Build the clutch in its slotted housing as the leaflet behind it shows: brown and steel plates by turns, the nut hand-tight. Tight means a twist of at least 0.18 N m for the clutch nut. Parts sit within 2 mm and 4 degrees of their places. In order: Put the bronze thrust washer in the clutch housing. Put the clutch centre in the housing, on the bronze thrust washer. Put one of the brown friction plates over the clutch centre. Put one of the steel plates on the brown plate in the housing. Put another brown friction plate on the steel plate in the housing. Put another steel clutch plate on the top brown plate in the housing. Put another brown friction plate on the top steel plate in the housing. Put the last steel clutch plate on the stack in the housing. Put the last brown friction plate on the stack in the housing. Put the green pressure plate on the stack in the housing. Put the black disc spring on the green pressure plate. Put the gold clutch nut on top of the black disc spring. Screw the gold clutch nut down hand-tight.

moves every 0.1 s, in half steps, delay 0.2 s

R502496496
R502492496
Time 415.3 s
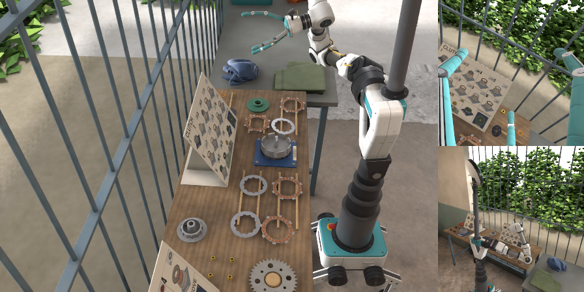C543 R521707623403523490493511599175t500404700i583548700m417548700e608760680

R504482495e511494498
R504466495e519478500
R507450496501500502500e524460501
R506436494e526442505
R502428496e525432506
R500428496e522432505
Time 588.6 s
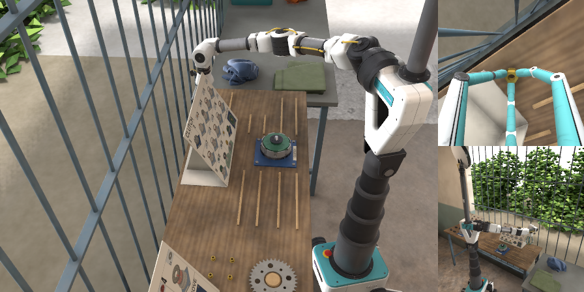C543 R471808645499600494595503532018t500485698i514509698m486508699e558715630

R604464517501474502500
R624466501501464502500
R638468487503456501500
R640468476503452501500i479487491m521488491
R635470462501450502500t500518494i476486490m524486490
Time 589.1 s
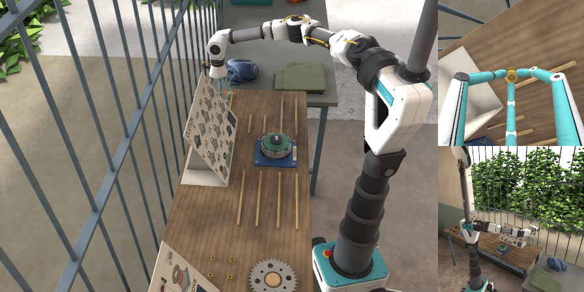C543 R491802649499600495588503548018t500485698i514509698m486508699e578706644

R627470451500450500500t500520493i473484488m527485488
R614470434500450500500t500521492i472483487m528484487
R603470421500450500500e567442514
R589470405500450500500e554458508
R577470392500450500500t500514496i480488492m520488492
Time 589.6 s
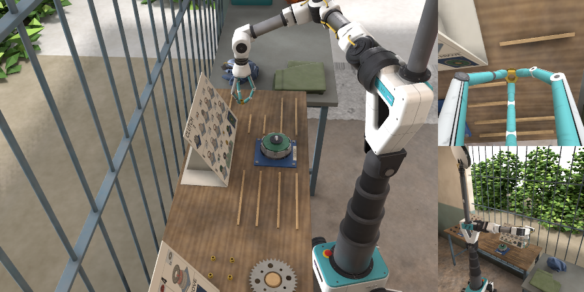C543 R515796639499600497566503575018t500486698i514508698m487508698e598689651

R566472379500450500500
R558472370502450499500
R552472363502450499500i480489492
R549472362502452499500m520489492
R546472361500452500500
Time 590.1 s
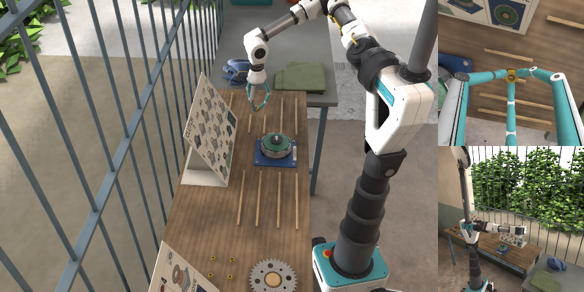C543 R528791616500600498536502593018t500485699i514508698m486508699e604685651

R546472366500452500500
R544474373500450500500
R541476380502452499500
R537478388502458499500
R536480395502464499500
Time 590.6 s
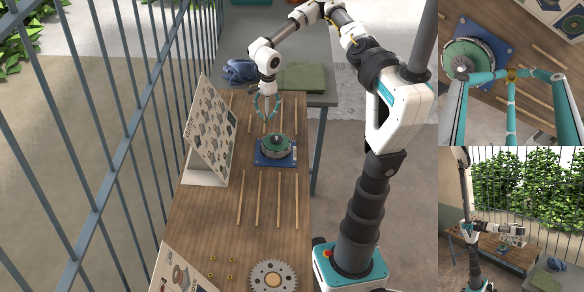C543 R537786590500600499503501600018t500485699i514509698m486508699e598689650

R533484405500470500500
R531490416500474500500
R523500436500482500500
R516510458
R509510478
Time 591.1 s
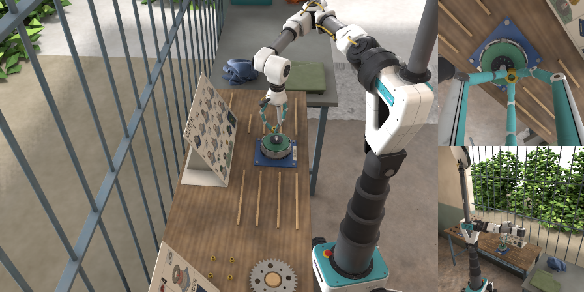C543 R543784572500600500481500598018t500485699i514509698m486508699e587699648

hold
hold
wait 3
R502500499
R500500500
hold
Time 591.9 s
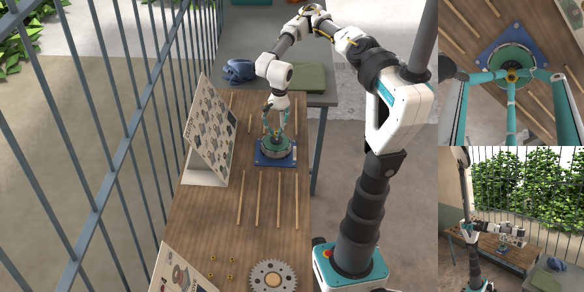C543 R544785569500600500480500598018t500485699i514509698m486508699e585701647

hold
hold
hold
R503498497500458500500
R503498497500418500500
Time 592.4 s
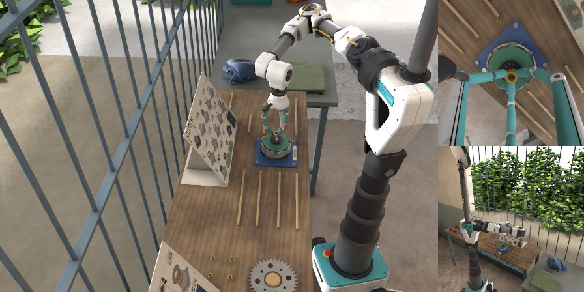C543 R544786569500600500480500598018t500485699i514509698m486508699e585701647

R503498497500386500500
R501498497500374500500t500515495i478488491m522488491
R501498497500372500500t500518494i476486490m524486490
R501498497500370500500t500520493i473485488m527485488
R503496497501370502500t500521492i471484487m529484487
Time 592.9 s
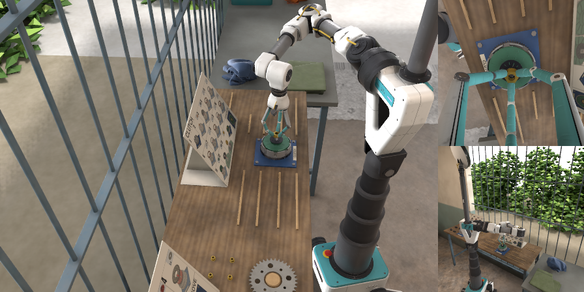C543 R544786569500600500422500563018t500485699i514509698m487508698e584701647

R503496497501370502500
R504496499500370500500
R502498499500370500500
R502498499500368500500
R501498497500376500500
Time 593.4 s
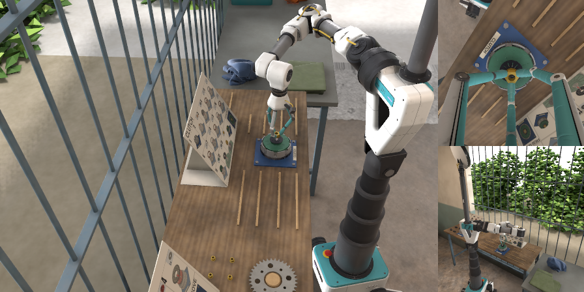C543 R544786569500600500402500478018t500486698i514509698m487508698e585701647

R503498497500408500500
hold
hold
Rt500513496i480488492m521488492
Rm520488492
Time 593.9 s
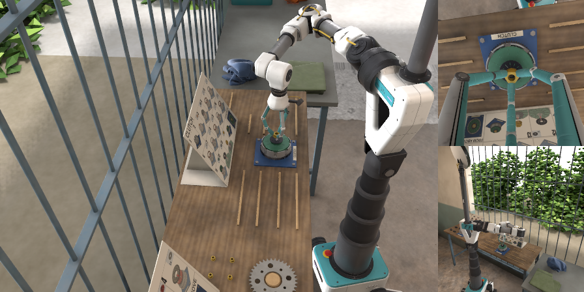C543 R544786569500600500430500428018t500486698i514509698m487508698e585701647

hold
R501500497503500503500
R502504499505500507500
R504510499507500508500
R504512499
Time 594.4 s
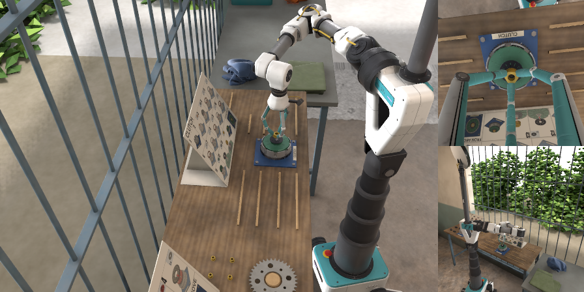C543 R544786569499600501431500428018t500485699i514509698m486508699e584702647

R504514499
R502514499
R501512497
hold
Rt500516495i476487490m523487490
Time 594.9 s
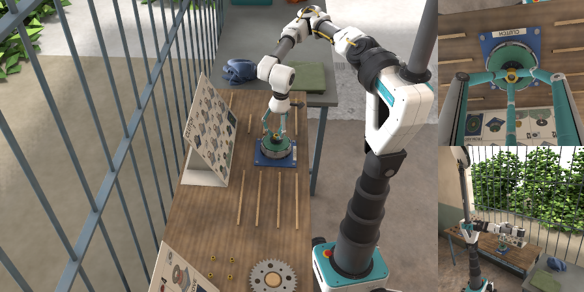C543 R544789570497600503431500428018t500485699i514508699m487508699e584703646

Rt500519493i473486488m526486488
Rt500521493i471484487m528484487
hold
R501500497500502500500
R501500497497512499500
R499502498497526497500
R499502496494536496500
R499502496494548496500
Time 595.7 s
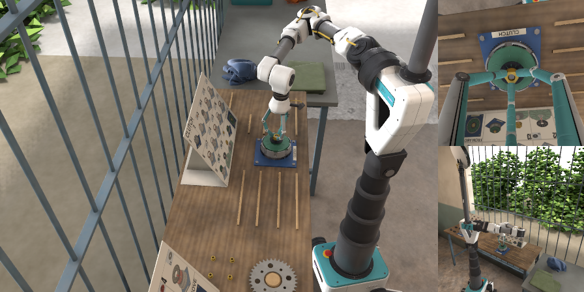C543 R544789570497600503428500430018t500486698i514508698m487508698e584703646

R499500496495576498500e508486504
R500500496497608499500t500521492i470486486
R500500494498632501500
R500502496500644500500
R500500496498646501500
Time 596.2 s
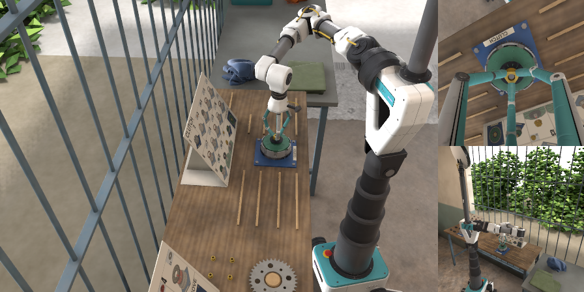C543 R544789570500600500404500471018t500485699i514508698m487508698e584702646

R499500496500648500500
R499500496500648500500
R499500496500650500500
R499500496501650502500
R499500496501650502500
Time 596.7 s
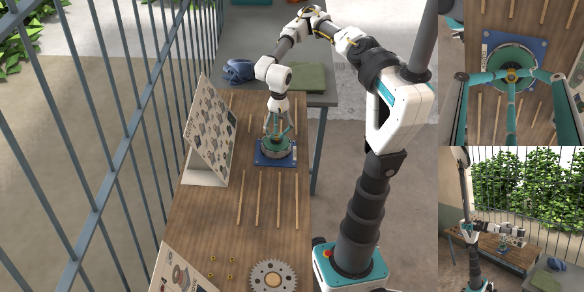C543 R544789569501600500424501565018t500485698i514508698m487508698e584703646

R499500498501648502500
R499500498501648502500
R499500498501648502500
R499500498501650502500
R499500498500650500500
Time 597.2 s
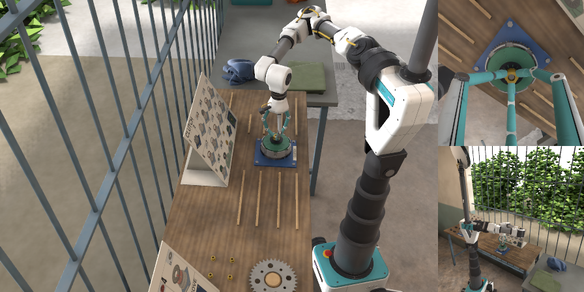C543 R544790569500600500515500599018t500486698i514508698m487508698e584703646

R501500497500650500500t500520493i470485487m527482487
R502500499500648500500e508490504
R502500499500648500500
R501500497500648500500
R501500497500650500500
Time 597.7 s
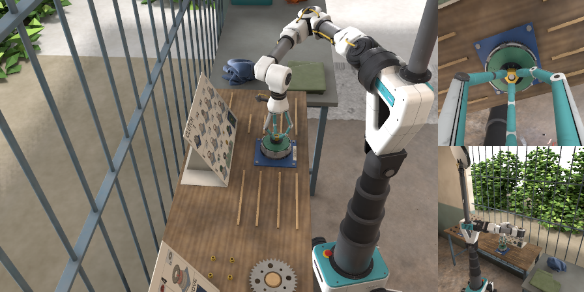C543 R543790569500600500592500538018t500486698i514509698m487508698e584703646

R503500497502650499500
R503500497502650499500
R503500497502648499500
R503500497500648500500
R503498497500648500500
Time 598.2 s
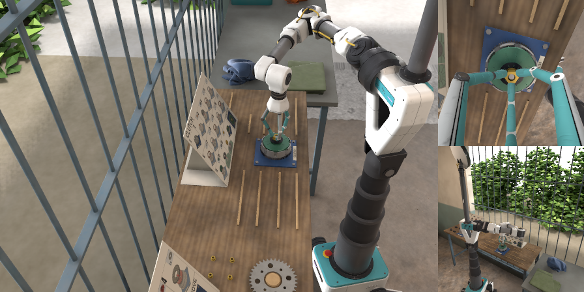C543 R543790569500600500581500441018t500486698i514509699m487508698e584703646

R502498495500648500500
R502498495500650500500e503488503
R502500495500642500500
R502498495500604500500
hold
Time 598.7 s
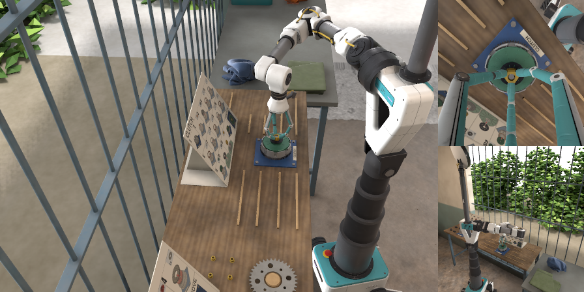C543 R544790570500600500492500400018t500485698i514508699m487508698e584703646

hold
hold
hold
hold
Rt500511497i484493495m514491495
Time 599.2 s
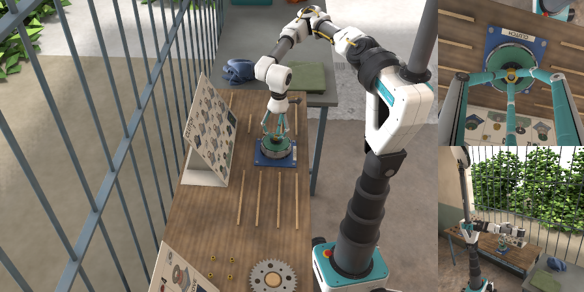C543 R544790570500600500458500409018t500485699i514508698m487508698e584703646

Rt500501500i500500501m500500501
Rt500499500i501500500m499500500
R500500496t500499500i501501500m499501500
Rt500499499i501501499m499501499
Rt500498499i502502499m498502499
Rt500495500i504503500m496502500
Rt500494501m496502501
Rt500496501m497502501
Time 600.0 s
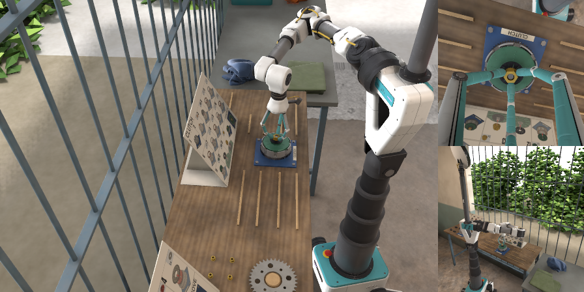C543 R543790569500600500458500409025t500481698i517510698m484510698e584703646

Ri501500501m498501501
R504498499500476500500
R504498499500434500500i501500500
R503498497500392500500
R501496497500368500500
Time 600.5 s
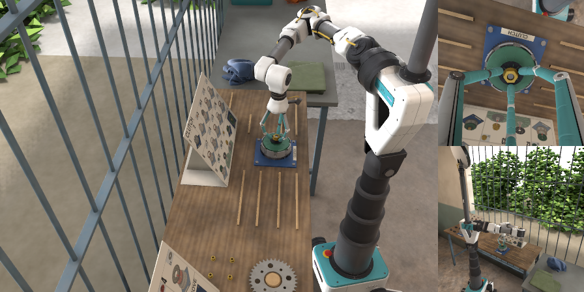C543 R543790569500600500463500407034t500476699i520512700m480512700e584703646

R501496497500358500500
R501498497500354500500
R503498497500354500500
R503498497500354500500
R504498499500354500500
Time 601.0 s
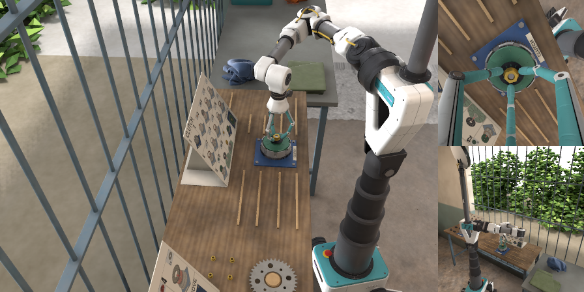C543 R543790569500600500551500414035t500476699i521512699m480512700e584703646

R502498499498354501500
R502498499498354501500
R501498497499354503500
R503498497501354502500
R503498497501354502500
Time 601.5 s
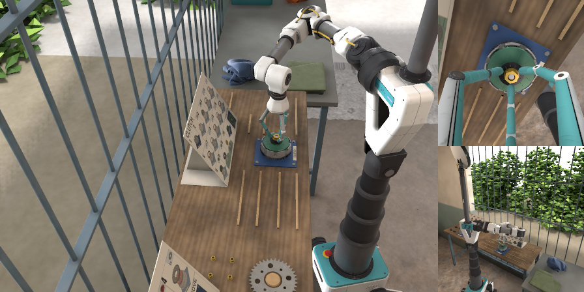C543 R543790569501600500600499497035t500476699i521512699m480512700e584703646

R503498497500354500500
R503498497500354500500
R501498497500354500500
R502498499500354500500
R502498499500354500500
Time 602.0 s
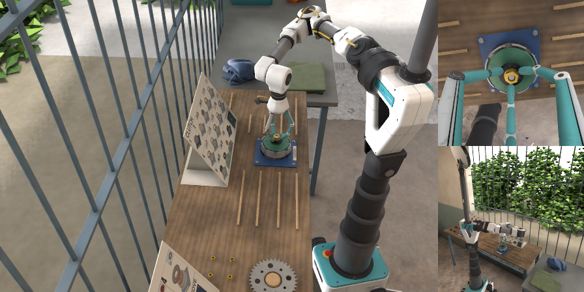C543 R543790569500600500555500583035t500476699i521512699m480512700e584703646

R504498499500354500500
R503498497500354500500
R503498497501354502500
R501496497500354500500e503486503
R501496497500354500500
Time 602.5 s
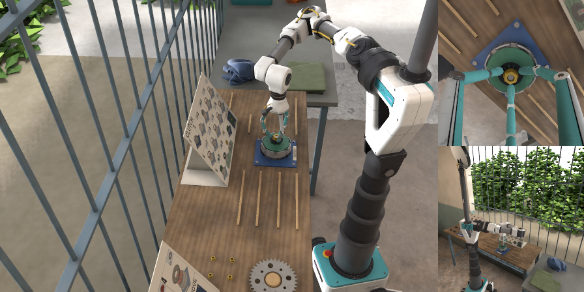C543 R544790569500600500459500591035t500476699i521512699m480512700e584703646

R501496497500354500500
R503498497500354500500
R504498499500378500500
R504498499500422500500
R501498497500462500500
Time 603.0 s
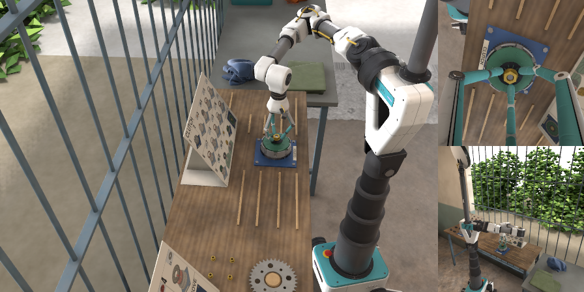C543 R543790569500600500401500514035t500476699i521512699m480512700e584702646

R501498497
Rt500501500i499499500m502499500
Rt500507498i492495498m509495497
Rt500502500i499499500m501499500
Rt500505499i494497499m506497499
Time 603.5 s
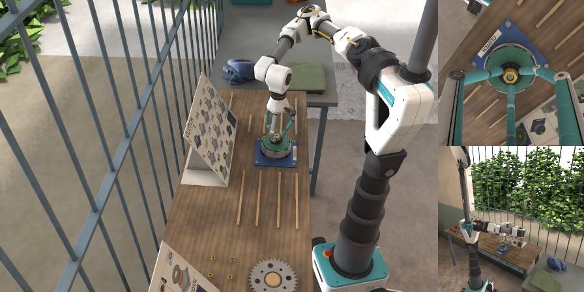C543 R543790569500600500401500489033t500477699i520511699m481511700e584702646

Rt500509497i489494496m512493496
Rt500518494i478487491m523487491
Rt500521493i475486489m527484488
R503498497t500513496i484491494m518490493
R503498497500524500500m517490493
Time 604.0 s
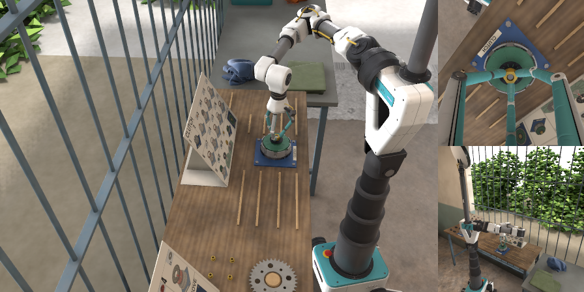C543 R543790569500600500401500489018t500483698i513507697m487508698e584702646

R503498497500566500500
R503498497500608500500m517489493
R503498497500632500500
R503498497500642500500
R503498497500644500500t500515496i481490493m520487492
R502498495500644500500t500517494i478489491m522485489
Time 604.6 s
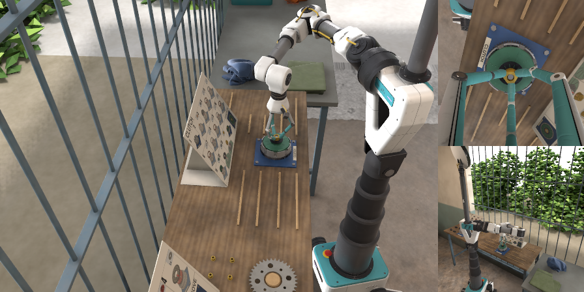C543 R543790570500600500410500543019t500483698i513507698m487508698e584702646

R502498495500644500500t500519494i476487490m525483488
R500498496500644500500i476486489
R500498496500646500500
R500498496500646500500
R500498496500646500500
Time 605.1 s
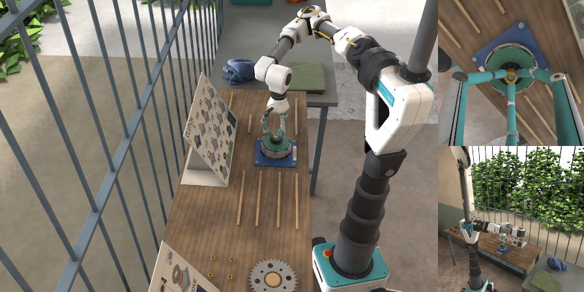C543 R544790569500600500487500599018t500484698i513508698m487509698e584703646

R500498496501644502500
R500496496500644500500
R500496496500644500500
R500496496500646500500
R500498496500646500500t500517494i475487489m525481488e505490502
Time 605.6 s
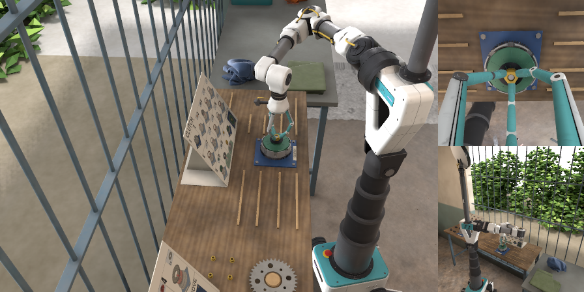C543 R544790569500600500577500564018t500485698i513508698m487509698e584703646

R500498496502646499500
R500496496500644500500
R501496497500644500500
R501496497500644500500
R501496497500646500500
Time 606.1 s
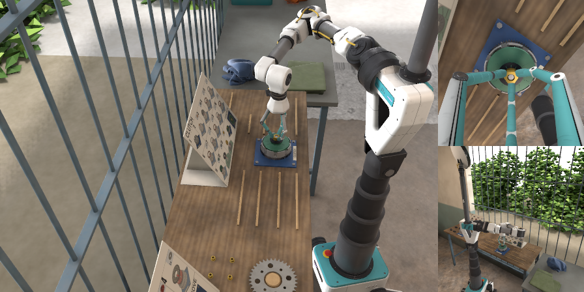C543 R544790569500600500595500470018t500484698i514508698m488509698e584703646

R500496496500646500500
R501496497502646499500t500515495i478490491m520484490
R501496497502644499500t500517494i476488490m523483488
R501496497500644500500t500518494i474488489m524482488
R501496497500620500500t500515495i478490491m520484490
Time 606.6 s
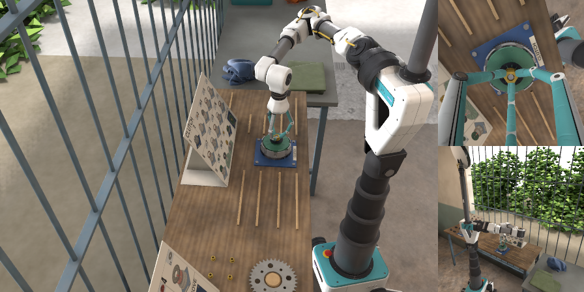C543 R544790569500600500526500403018t500484698i513508698m487508698e584704646

R501496497500578500500t500511497i483493494m516487493
R501496497500538500500
hold
Rt500512496
hold
